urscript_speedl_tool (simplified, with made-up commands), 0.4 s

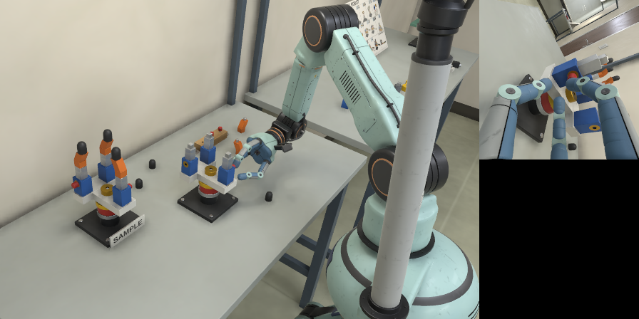R 67 696 956, -62 16 -77, -72 -52 46, 24, tips 0 -20 147, 17 10 146, -17 10 146. Base. Camera 1609, 6 57 82, 99 -11 0

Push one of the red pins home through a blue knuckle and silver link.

speedl(in_tool([0.002, 0.001, 0.010, 0.00, 0.00, 0.00]), a=5)
rq_move(211)
set_thumb([0.000, 0.000, 0.000])
set_index([0.000, 0.000, 0.000])
set_middle([0.000, 0.000, 0.000])
set_base([0.000, 0.000, 0.000])
